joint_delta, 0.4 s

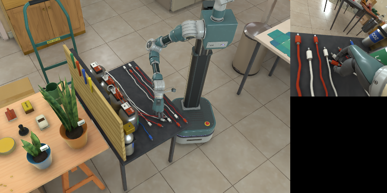R joints -33 37 11 110 32 -43 19, 349 -353 730, 1 11 -99, 98 -19 -1, 21, tips 15 29 124, 24 65 126, 6 65 126, -10 40 66, -21 39 60. Torso joints 736. Base. Camera 1500 -564 2334, -64 5 -77, 7 100 1

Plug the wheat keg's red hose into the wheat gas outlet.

R514499491484499504497500t500500500i500500500m500500499r500500500l500500501 B500500500
